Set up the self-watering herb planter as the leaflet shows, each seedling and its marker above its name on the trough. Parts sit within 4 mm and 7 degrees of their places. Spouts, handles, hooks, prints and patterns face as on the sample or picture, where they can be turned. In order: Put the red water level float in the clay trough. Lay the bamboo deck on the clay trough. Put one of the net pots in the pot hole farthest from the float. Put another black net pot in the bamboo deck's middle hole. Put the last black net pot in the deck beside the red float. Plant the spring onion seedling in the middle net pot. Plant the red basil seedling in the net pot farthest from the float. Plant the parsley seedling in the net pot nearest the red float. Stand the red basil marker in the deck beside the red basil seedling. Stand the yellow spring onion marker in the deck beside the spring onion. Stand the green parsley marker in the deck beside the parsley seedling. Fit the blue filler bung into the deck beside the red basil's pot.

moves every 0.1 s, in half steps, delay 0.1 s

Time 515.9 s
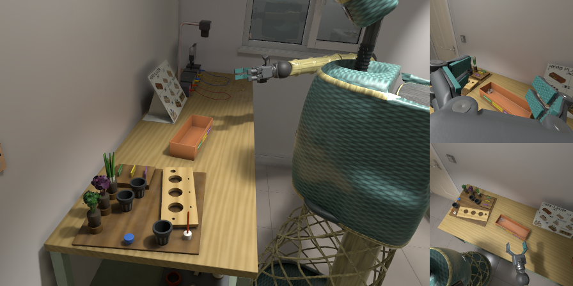C528 R540602608410507457460523589112e706588668

hold
B498500505
B493500518
R499498497 B487500535
R497498495 B481499551
B477499562
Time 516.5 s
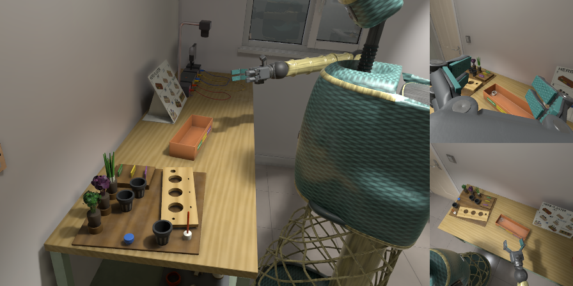C528 R535602599413507451454523586112e699588670

R499500496 B475499566
B475499565
B477499560
B482499549
B488499532
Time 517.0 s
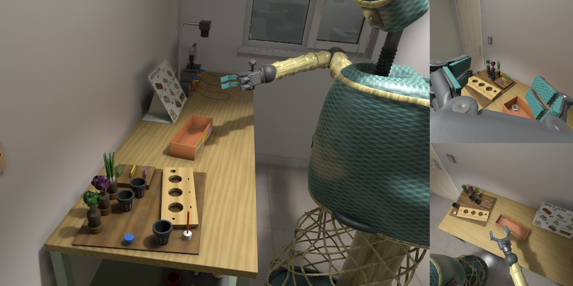C528 R525602567427507433435523573112e668588675

R499500502 B494500514
R501500504
R501500503
hold
hold
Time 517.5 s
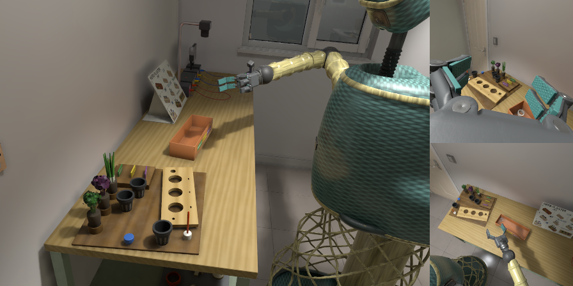C528 R524602562429507430433523570112e661588675

hold
hold
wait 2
R501494498500500500463
R501486498
R499468497
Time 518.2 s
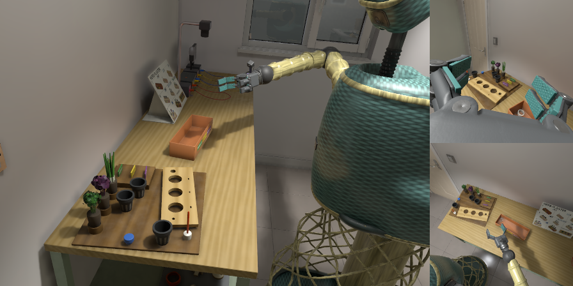C528 R524602562429507430433523570112e661588675

R497452495
R496442486
R488430467503502499500
R479432447507502498500
R473460433508502494500e430412484
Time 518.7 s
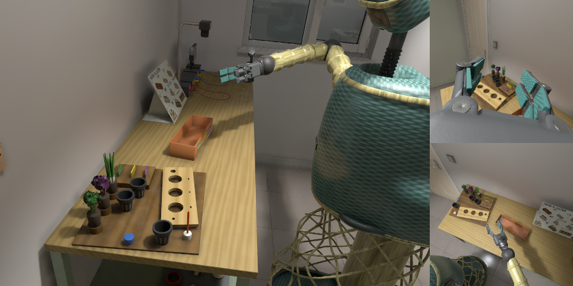C528 R523589559429508430433523570075e658576673

R471490428508504494500e416424479
R469506425510504495500
R465522413513504494500e383428465
R458534396515506492500e357436456
R454544382518506489500e337448445
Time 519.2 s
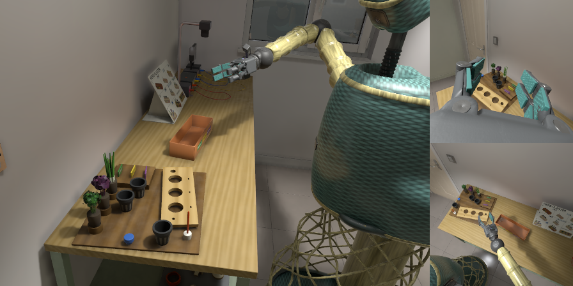C528 R515586540428518433436520574075e634553667

R454548380519506487500e330462435
R461552380521508486500e325478423
R465554381521508486500e329498418
R470556385519506485500e338520414
R476554391519506485500e355514407
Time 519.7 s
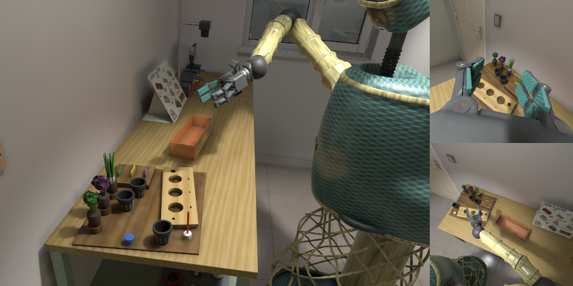C528 R503599508427538443443513581075e589544648

R483554396519506485500
R488556393517506487500
R489560389517506487500
R491566390517506487500
R495568391517508487500
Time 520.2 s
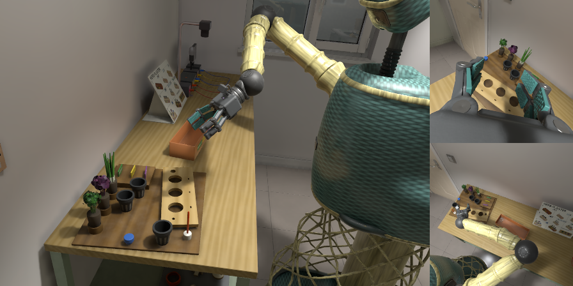C528 R498614479431556455449507586075e556541617

R498568388515506486500
R494568387513506485500
R484570392512504489500
R473564407509502492500
R464552430504502495500
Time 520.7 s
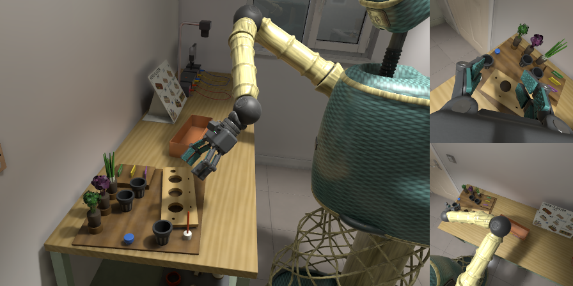C528 R496633449437570467455501589075e536540577

R464536455
R476520477500500500500
R488506492
hold
R499500502
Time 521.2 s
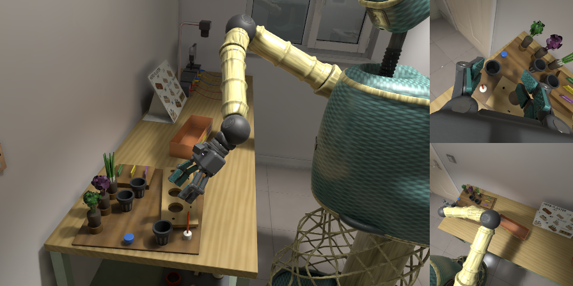C528 R489642438438573470456500590075e530547563

hold
hold
hold
R501500498500500500460
R504502495500498500460
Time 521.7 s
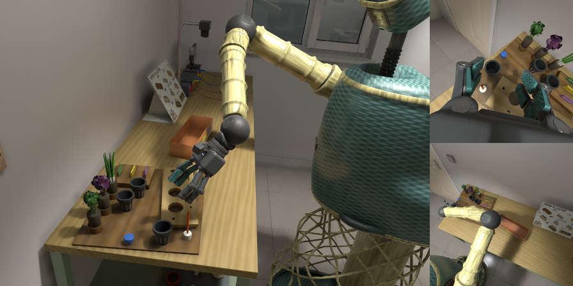C528 R489642438438572470456500590075e530547563

R509510484500496500460
R517516474500496500472
R520518471500496500500
R517516472500494500500
R512512481
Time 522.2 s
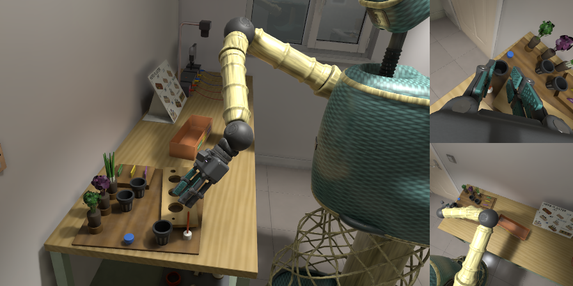C528 R492645433439572468453500588033e528549559

R507506492
R503502497
hold
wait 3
R500510500500500500485
R500522500
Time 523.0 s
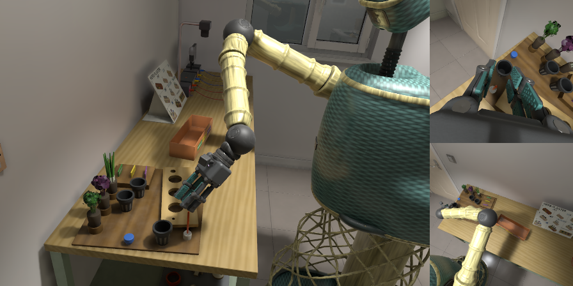C528 R493646430440572467452500587034e527550557

R501536498
R501544498
R500540500
R502528501
R502514501
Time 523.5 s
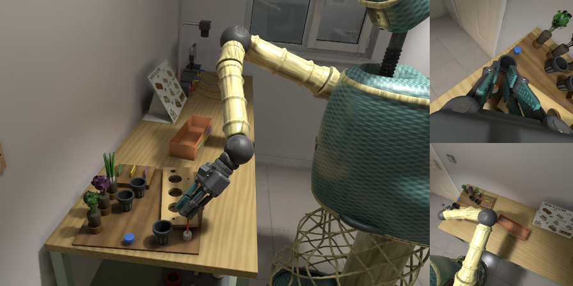C528 R493655430440572467452500587018e525557556

hold
hold
hold
R500500500500500500488
hold
hold
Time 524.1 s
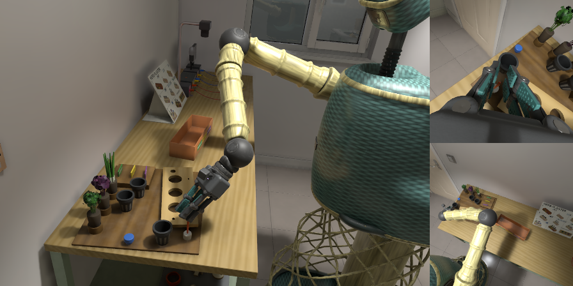C528 R494657430440572467452500587016e524558555

hold
hold
R500500500500500500497
hold
hold
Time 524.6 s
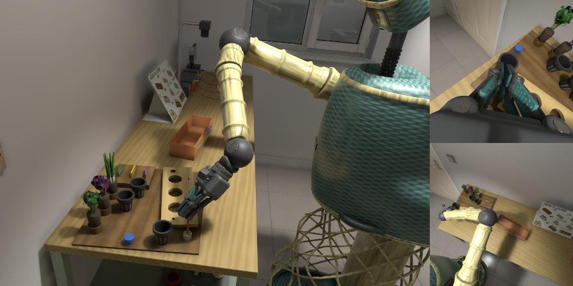C528 R494657430440572467452500587004e524558555

R500494500
R499486504
R496472520500502500500
R489460541500504500500
R479454573500508500500
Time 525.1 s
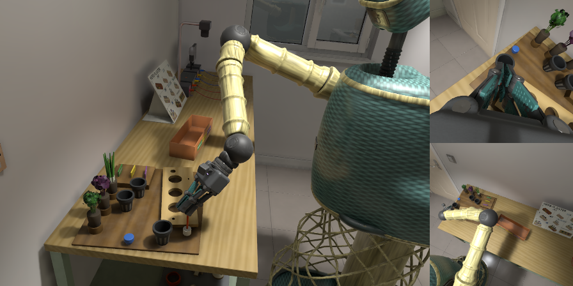C528 R493653433439572467452500588004e525556557

R473458598500512500500
R465464617500516500500e533466593
R464472625501520498500e537470594
R461474628501522498500e539478594
R463476627500522500500e540484591
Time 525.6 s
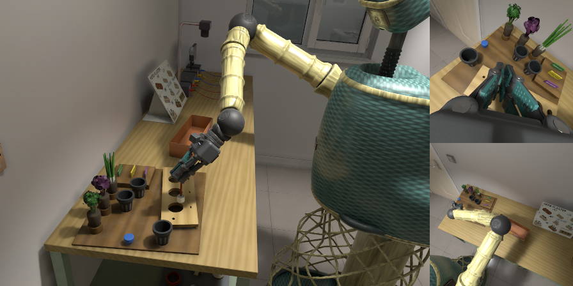C528 R484643462436573476465500594004e533547580

R463478629500522500500e543484587
R462480631500524500500
R462484631502526501500
R463486629502526501500
R461486628500524500500
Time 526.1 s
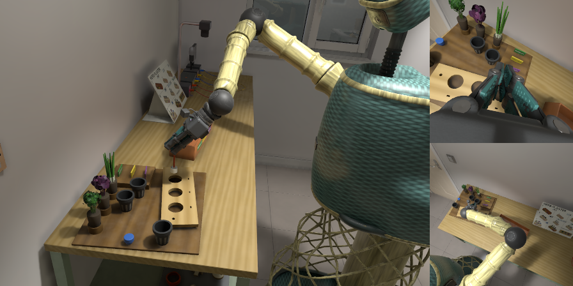C528 R475638497432572490486500599004e545544604

R462490631501524498500
R462492631503522499500
R463494629502522501500
R464494625500520500500
R465494621500518500500
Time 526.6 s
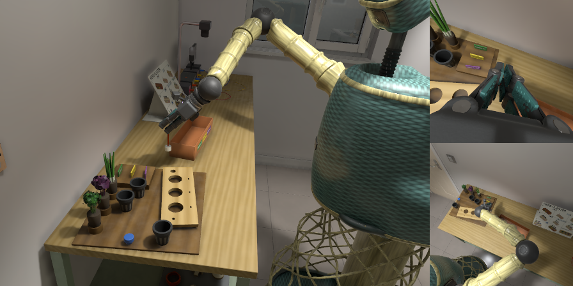C528 R464636531432573504506500600004e558544622

R471494602502514501500
R477496579502510501500
R485498546
R493500521
R498498508500502500500
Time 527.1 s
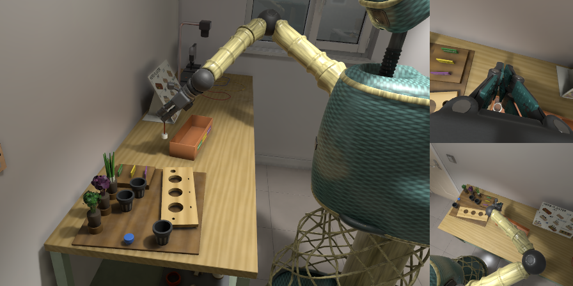C528 R458635553432573510515500599004e567546633

hold
hold
R501500498
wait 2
R512500502
R525502508
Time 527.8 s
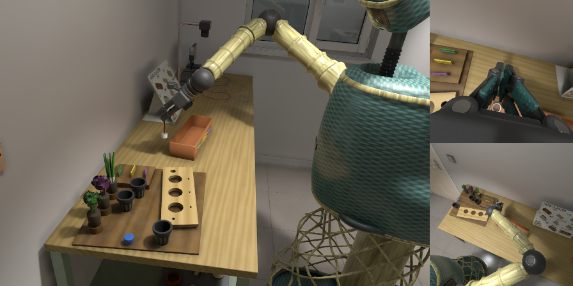C528 R458635554432573511516500599004e567546633

R547504517
R565510521
R565528521
R550550516
R525566508
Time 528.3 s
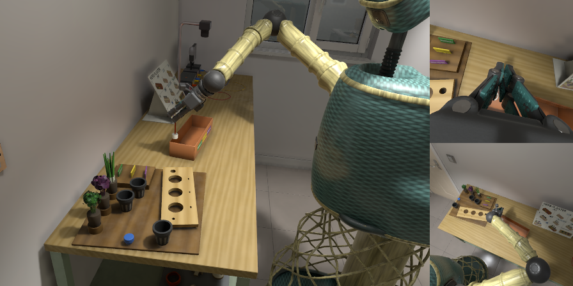C528 R469637557432573510516501599004e575547640

R508566502
R502552501
R500536500
R500526500
R501524498
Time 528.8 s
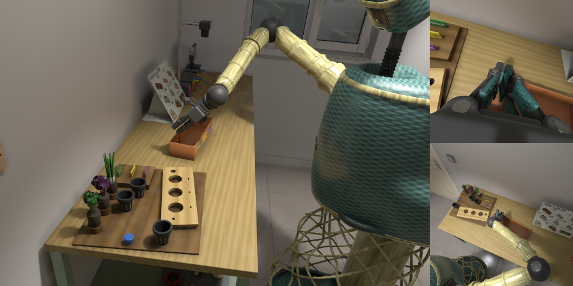C528 R474653559432573511516500599004e572555642

R501522498
R500520500
R500510500
hold
R501500498
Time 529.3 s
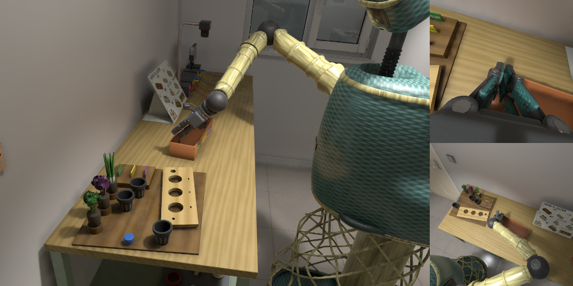C528 R474658559432573511516500599004e570558642

hold
R501500498500500500540
R500500500500500500540
R500500500500500500540
R500500500500500500533
hold
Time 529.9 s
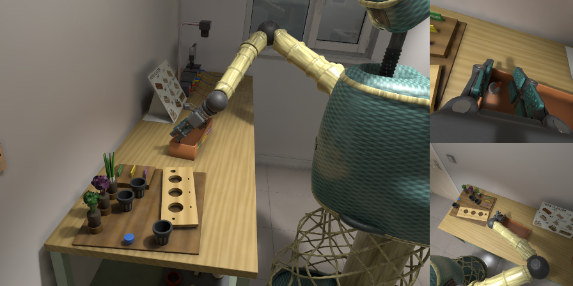C528 R474658559432573511516500599049e570559642

hold
hold
hold
R501494498
R501484496
R503466490
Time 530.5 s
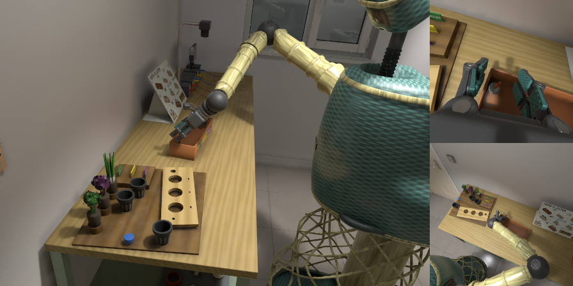C528 R474657559432573510516500599062e570558642

R506450481
R507450452500498500500
R508460423500494500500
R507484393502490501500
R506506376503488499500
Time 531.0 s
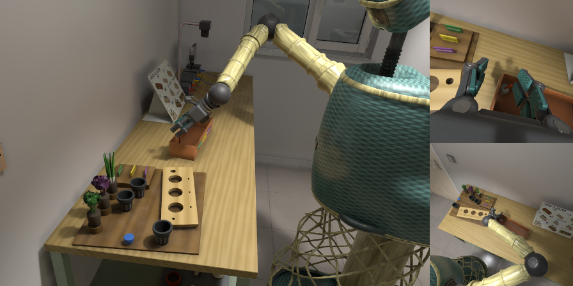C528 R476646547432573508513501599062e569551637

R507522368501488498500
R507526368498488499500
R507528368500486500500
R506532370500484500500
R506536370500484500500
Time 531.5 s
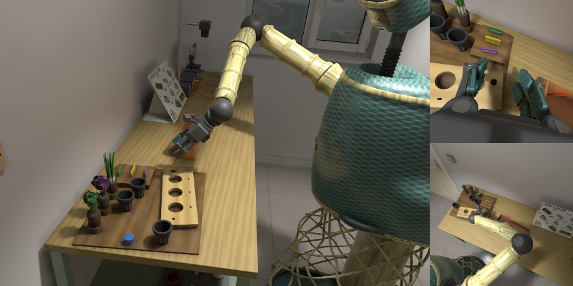C528 R477653512432573501501499600062e548551615

R507538372498486499500
R506538376498488499500
R507538380500488500500
R507532399500490500500
R506524422
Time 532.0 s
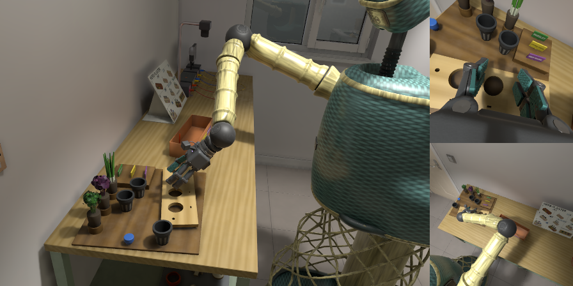C528 R479663479433574494490499599062e531559588

R505514453497496501500
R501506477
R500502494500498500500
hold
hold
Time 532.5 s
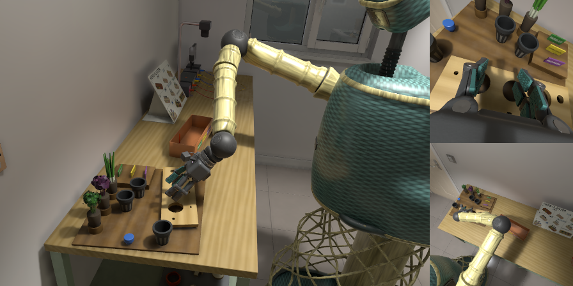C528 R480666470433573491487500599062e527563578

hold
hold
R502508501
R503518499
R503530499
R502536501
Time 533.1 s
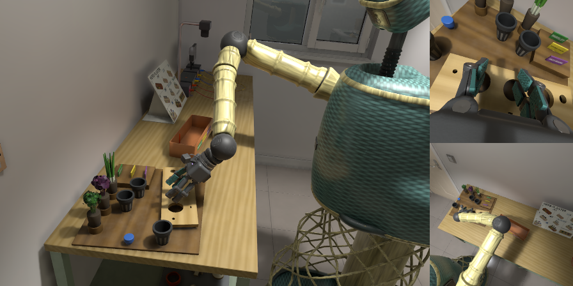C528 R480668470433574491487500599062e526564578

R502532501
R502524501
R500512500
R500504500
hold
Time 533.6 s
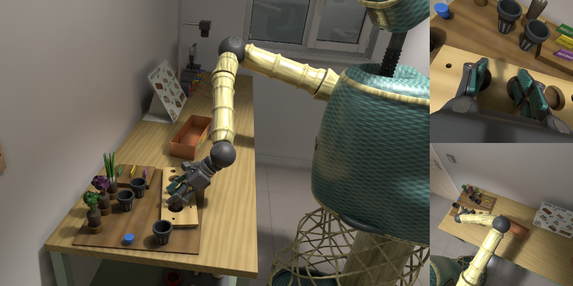C528 R480675470433574491487500599062e525569577

hold
R500498500500500500460
hold
hold
hold
hold
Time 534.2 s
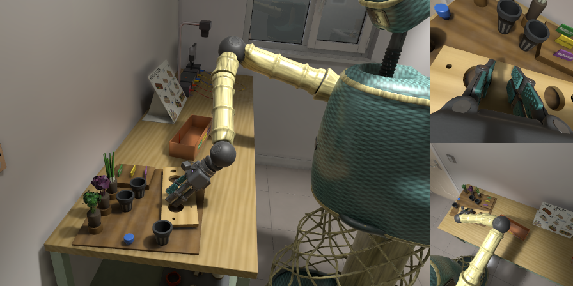C528 R480675470433574491487500599035e525569577

hold
hold
R498502499
R498492499
R498466499
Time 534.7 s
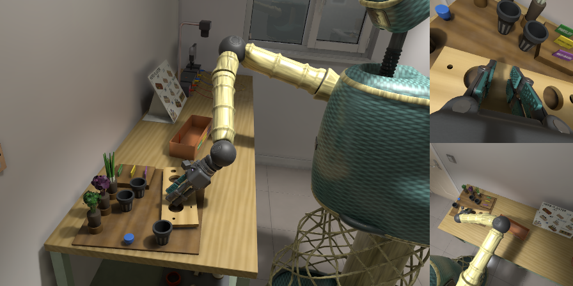C528 R480674470433574491487500599031e525569578

R499438502
R503410509
R504400520
R503408549501502498500
R502424578501506498500
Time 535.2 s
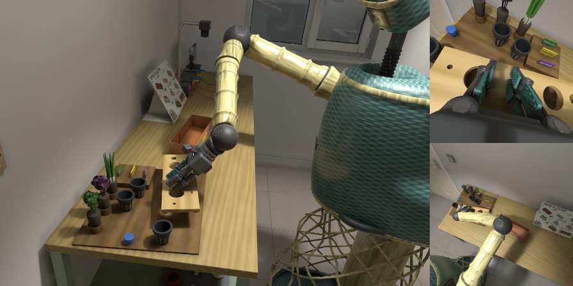C528 R480657472433573491487500599031e530557582

R501446608500510500500
R501464626500512500500
R503478635502512501500
R504486638502514501500
R504490638502516501500
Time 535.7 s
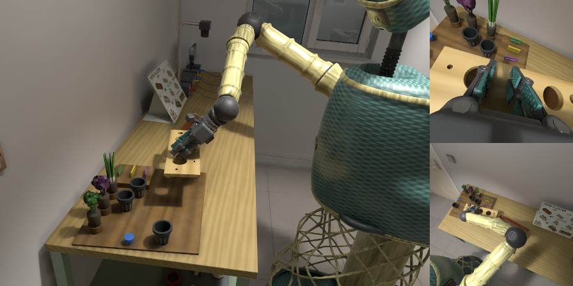C528 R481644500432574496495501600031e545548607

R504492638503516499500
R503494640503516499500
R503496640501516498500
R503500640501516498500
R502502637502514501500
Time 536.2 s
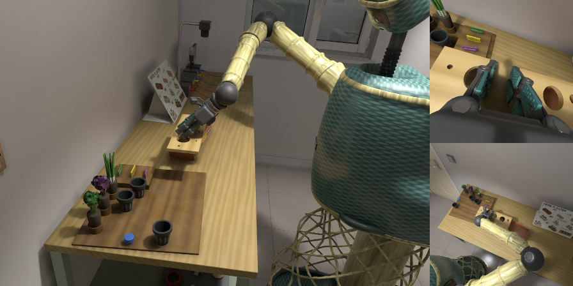C528 R482642537433574505509501600031e566548634

R503502635502512501500
R504506632503512499500
R505512615503512499500
R502518593502510501500
R501524561
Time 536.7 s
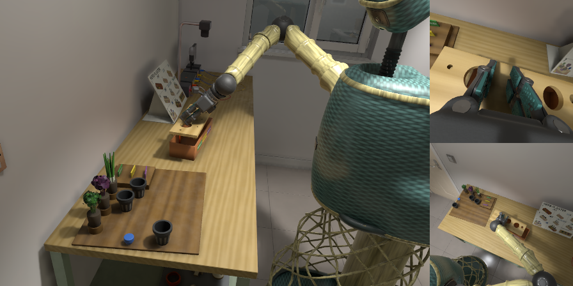C528 R483644573434574513520500598031e589554653

R502524534
R500518513501502498500e502518507
R499510502e497512503
Re496502499
hold
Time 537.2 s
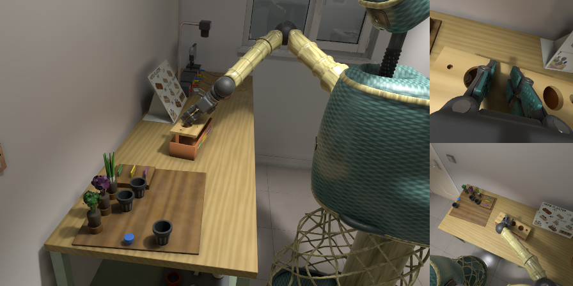C528 R483650583434574515522500597031e593559657

hold
hold
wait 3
R501498496
hold
hold
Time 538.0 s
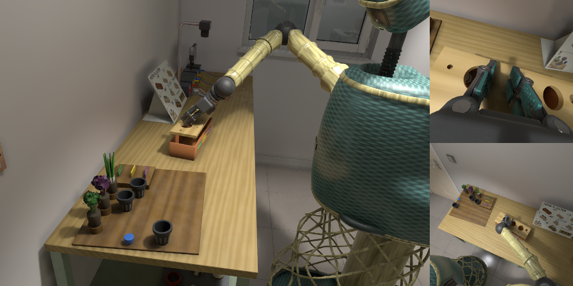C528 R483650582434574515522500597031e593559657

hold
R498502499502500501500
R496510501
R496522499
R498530499
R500530500
